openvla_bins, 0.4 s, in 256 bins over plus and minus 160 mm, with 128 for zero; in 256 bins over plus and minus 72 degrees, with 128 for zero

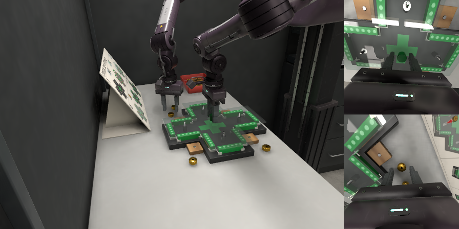R -7 -27 1064, 5 88 46, -95 -10 29, 44. L 154 7 924, 5 88 46, -21 -44 87, 40. Base. Camera 511, -6 -88 -46

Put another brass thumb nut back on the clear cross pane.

128 128 128 128 128 128 102 108 126 83 126 104 115 102 128 128 128
